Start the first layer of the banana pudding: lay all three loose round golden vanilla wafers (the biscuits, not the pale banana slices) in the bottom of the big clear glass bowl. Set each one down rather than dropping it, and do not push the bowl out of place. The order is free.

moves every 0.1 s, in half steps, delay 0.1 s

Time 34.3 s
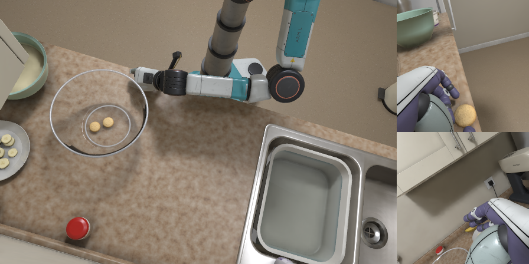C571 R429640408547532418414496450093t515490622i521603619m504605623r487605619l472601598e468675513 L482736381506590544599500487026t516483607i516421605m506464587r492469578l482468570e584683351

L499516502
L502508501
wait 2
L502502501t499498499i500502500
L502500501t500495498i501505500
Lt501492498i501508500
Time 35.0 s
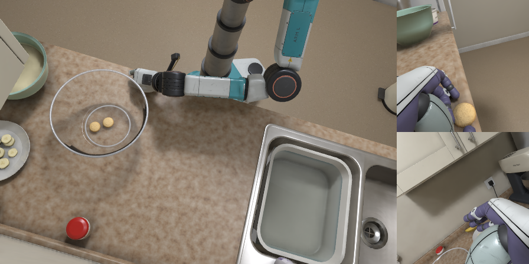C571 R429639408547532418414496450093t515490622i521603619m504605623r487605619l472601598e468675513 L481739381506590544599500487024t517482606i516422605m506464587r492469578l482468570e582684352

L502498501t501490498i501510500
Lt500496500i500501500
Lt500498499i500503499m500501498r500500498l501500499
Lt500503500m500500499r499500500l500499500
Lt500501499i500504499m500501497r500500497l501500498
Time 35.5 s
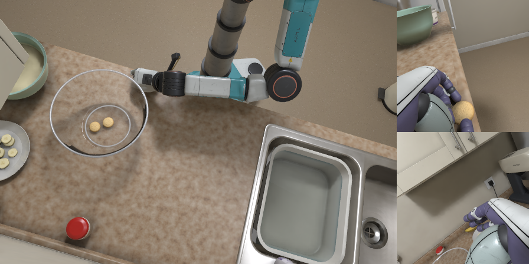C571 R429639408547532418414496450093t515490622i521603619m504605623r487605619l472601598e468675513 L481739381506590544599500487012t517474604i517429605m506464586r492469577l482468570e583684352

Lm500501496r500501496l501500497
Li500503500m500502496l501501496
Lt500498500m500502496r500501496l501501497
Li500502500m500501497r500501496l501500498
Li500503500
Lt500498499m500500498r500500497l501500499
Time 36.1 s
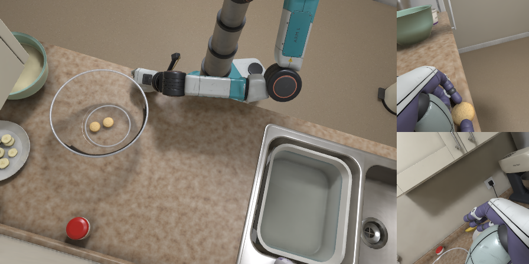C571 R429639408547532418414496449093t515490622i521603619m504605623r487605619l472601598e468675513 L481739381505590544599500487010t517474604i518432605m506466580r492470572l482469565e583684352

Li501503499
hold
hold
L502498501
hold
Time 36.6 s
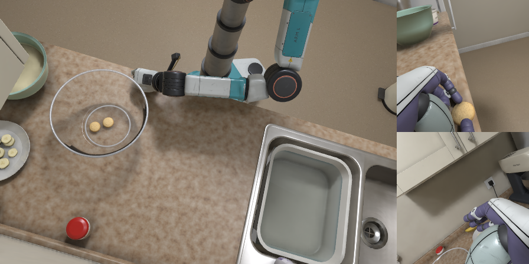C571 R429639408547532418414496449093t515490622i521603619m504605623r487605619l472601598e468675513 L481739381505590544599500487010t518474604i518432605m506466578r492470571l483469564e583684352

L500496500
L499494502
L500490500
L502486501
L504472500502494501500
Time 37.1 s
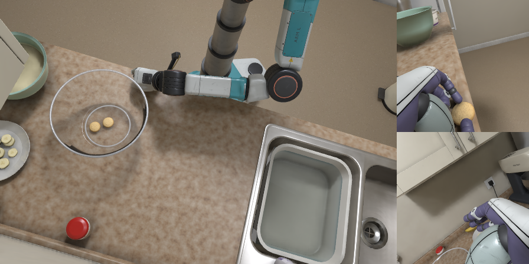C571 R429639408547532418414496449093t515490622i521603619m504605623r487605619l472601598e468675513 L481737381506590544599500487010t518474604i518432605m506466578r492470571l483469564e583683351

L508458497500486500500
L511446494500476500500
L510436493500468500500
L511436492500464500500i500504498m500500499r500500498l501500500
L509438491500462500500t499498499i500505498m500501498r500500497l501500499
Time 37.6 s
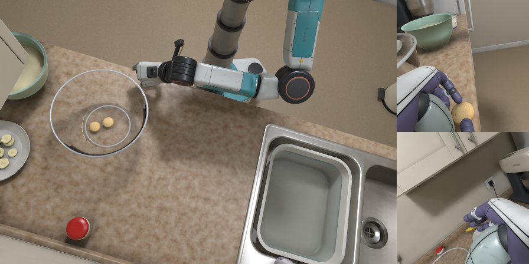C571 R429639408547532418414496449093t515490622i521603619m504605623r487605619l472601598e468675513 L483724380496590544600500508010t518474604i518432605m506466578r492470571l483469564e589680349

L507444490502462501500m500501497r500500496l501500498
L506446487502462501500t500497499m500501497l501500498
L502450486501462498500m500500497r500500496l501500498
L501452485501462498500r499500496
L500452482500464500500m500500498l501500499
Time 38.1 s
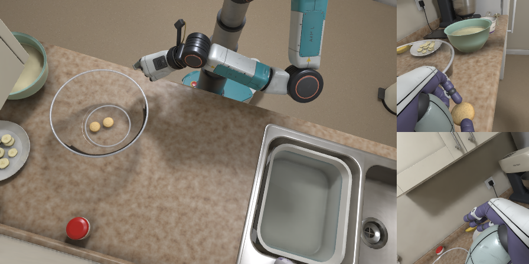C571 R429639408547532418414496449093t515490622i521603619m504605623r487605619l472601598e468675513 L484709376481589540590500543009t518474604i518432605m506467575r492470568l483469560e595680350

L497452479500464500500
L494456475500462500500
L489460471500462500500
L486462465500462500500
L481466460498464499500
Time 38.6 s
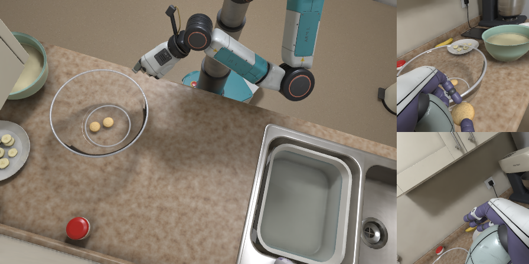C571 R429639408547532418414496449093t515490622i521603619m504605623r487605619l472601598e468675513 L481697368468589531570500572009t518474605i518432605m506467573r492471566l483469559e591684353

L476474453498464499500
L469482444499464497500
L459496432498468495500
L450508423494474493500
L447524420493486490500
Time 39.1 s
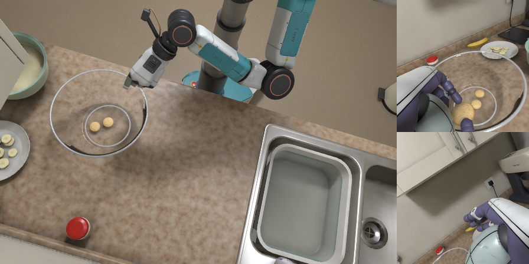C571 R429639408547532418414496450093t515490622i521603619m504605623r487605619l472601598e468675513 L472693352462591519543499590009t518474605i518432605m506467573r492471566l483469559e577687355

L445536419494496489500
L444548421494500489500
L448556427494500489500
L455562437493500490500
L463560447494502493500e467488500
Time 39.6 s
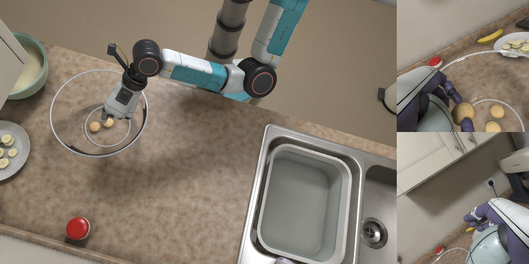C571 R429640408547532418414496450093t515490622i521603619m504605623r487605619l472601598e468675513 L458705331472595513539499592009t518474605i518432605m506467573r492471566l483469559e562683354

L475550464495502496500
L486536478
L495522491498500499500
Lt499497498i501505498r500500498l501500500
hold
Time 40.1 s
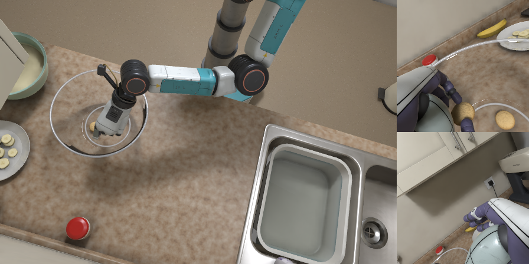C571 R429640408547532418414496450093t515490622i521603619m504605623r487605619l472601598e468675513 L453715324475596511540500592009t518474605i518432605m506467573r492471566l483469559e556681355

hold
L500516500499500497500
L500534500498500495500
L499554502497502492500
L499566502496502489500
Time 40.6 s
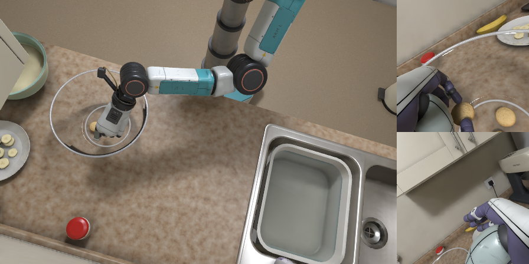C571 R429639408547532418414496450093t515490622i521603619m504605623r487605619l472601598e468675513 L453720324478597510540500592009t517474604i518432605m506467573r492471566l483469559e555682356

L500564500497500492500
L500552500
L502538501
L502524501
L500516500
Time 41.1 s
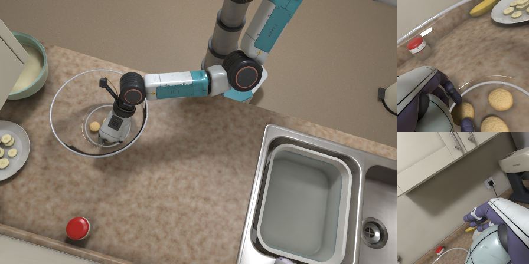C571 R429639408547532418414496450093t515490622i521603619m504605623r487605619l472601598e468675513 L453735324482598508540500592009t517474604i518432605m506467573r492471566l483469559e553684360

L500512500
hold
L502500501t500498499i500504499m500500501r499500500l501500501
Lt501498500i500502500m500500502l501500502
Lm500500503r500500502l501500503
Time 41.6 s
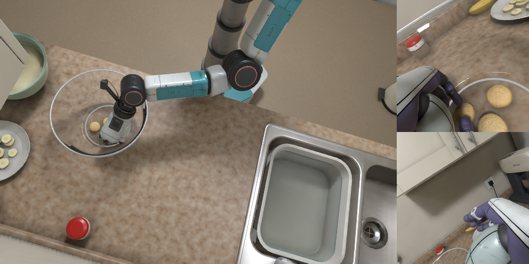C571 R429639408547532418414496450093t515490622i521603619m504605623r487605619l472601598e468675513 L453737324482598508540500592004t517471603i518437604m506467573r492471566l483469559e553685360

Lr500500502l500500502
Lt500503502i500497501m500499503r500500503l500499504
Lt499509505i499489502m500498506r500500505l500499505
Lt498510504i498485501m500498506r500500506l501500507
Lt498508502i498487500m500499504r500500505l500500506
Lt499507500m500498507r499499503
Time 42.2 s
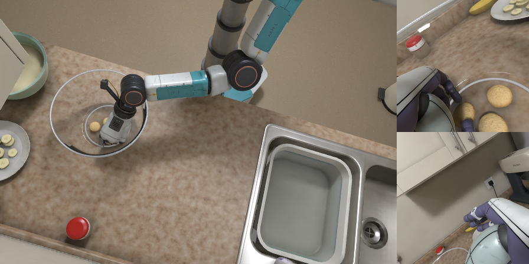C571 R429639408547532418414496450093t515490622i521603619m504605623r487605619l472601598e468675513 L453737324482598508540500592015t517477607i517428605m507466580r492471572l482469565e553685360

Lt500504500r499499502
Li500499500r499499502l500499502
L500496500r500499502
L499484502
L499468502l500499502
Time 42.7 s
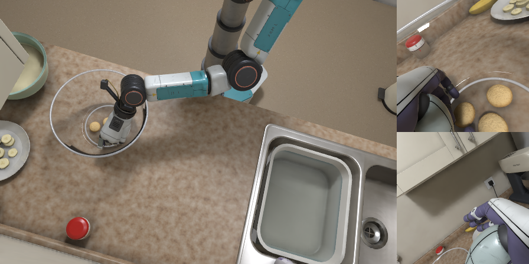C571 R429639408547532418414496450093t515490622i521603619m504605623r487605619l472601598e468675513 L453737324482598508540500592026t516483607i516421605m507464587r491469577l482469569e553685360

L503446504e507488481
L504428506
L507412514
L508404521
L511402527503498508500
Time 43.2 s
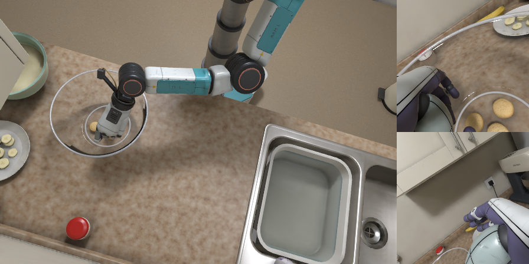C571 R429639408547532418414496449093t515490622i521603619m504605623r487605619l472601598e468675513 L453721325482598508540500592026t516483607i516421605m507464587r492469578l481468571e554682356

L513404533507494519500
L521408536510492525500e528502491
L524412538512492526500e530502492
L526420534510494522500
L524432529507494519500
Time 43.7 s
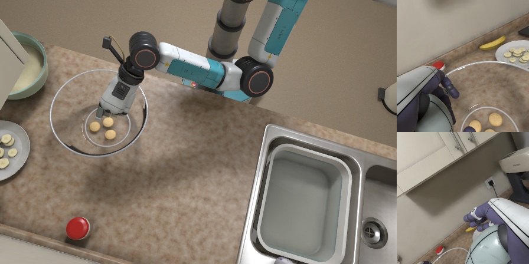C571 R429639408547532418414496449093t515490622i521603619m504605623r487605619l472601598e468675513 L457695335465593513535500594026t516483607i516421605m507464587r492469578l481468571e560682354

L520450523505496513500
L516466514503498508500
L508482506
hold
hold
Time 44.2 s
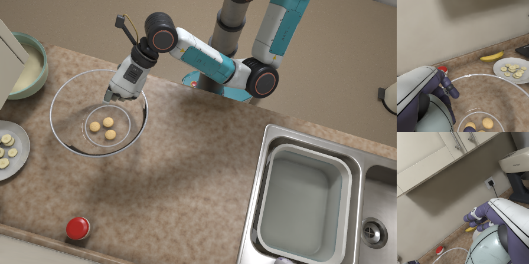C571 R429639408547532418414496449093t515490622i521603619m504605623r487605619l472601598e468675513 L462683340455588515532501595026t516483607i516421605m507464587r492469578l481468571e563683354

hold
hold
hold
hold
hold
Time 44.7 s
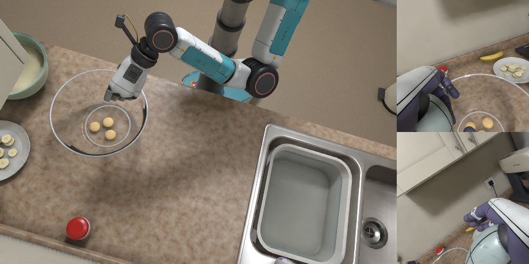C571 R429639408547532418414496449093t515490622i521603619m504605623r487605619l472601598e468675513 L462683340455588515532500595026t516483607i516421605m507464587r492469578l481468571e563683354

hold
hold
hold
hold
hold
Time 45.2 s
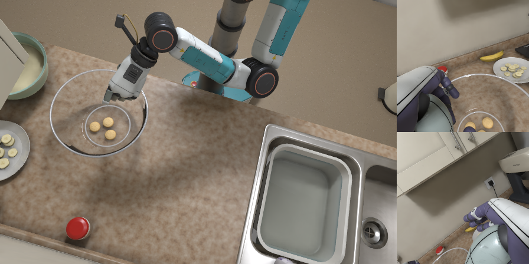C571 R429639408547532418414496449093t515490622i521603619m504605623r487605619l472601598e468675513 L462683340455588515532500595026t516483607i516421605m507464587r492469578l481468571e563683354

done
